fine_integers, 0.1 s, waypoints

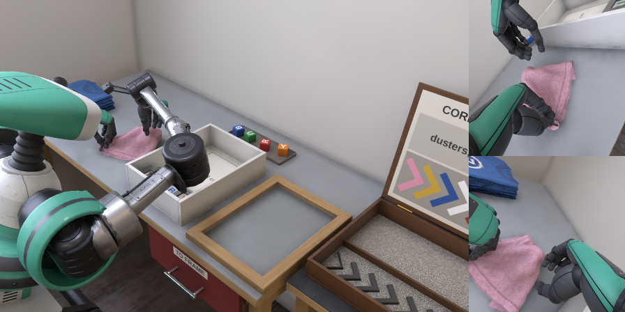R 563 185 90, -2 4 -100, 77 63 1, 28, tips 15 25 124, 21 68 125, 4 68 125, -12 68 122, -28 71 109. L 460 287 28, 0 -1 -100, -90 43 0, 0, tips 14 -42 124, 21 -52 126, 5 -51 124, -12 -47 122, -27 -49 110. Base. Camera -164 -936 873, 58 59 -56, 72 -69 2
56345,18491,9001,-13261,-28052,-471,2793,1475,2522,12410,2092,6791,12535,391,6839,12486,-1245,6836,12186,-2775,7082,10945,46017,28706,2812,16725,-26530,107,0,1437,-4234,12443,2148,-5197,12616,519,-5101,12434,-1248,-4706,12207,-2749,-4912,10965,0,0,0

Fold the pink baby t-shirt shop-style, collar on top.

52740,16315,8340,-13318,-28171,-245,2806,1475,2531,12411,2094,6776,12533,388,6833,12489,-1241,6841,12180,-2787,7053,10918,46024,28719,2806,16758,-26528,81,0,2029,-8099,10186,1806,-2727,11398,511,-4185,11978,-1246,-4752,12203,-2742,-4908,10965,-49,-53,1
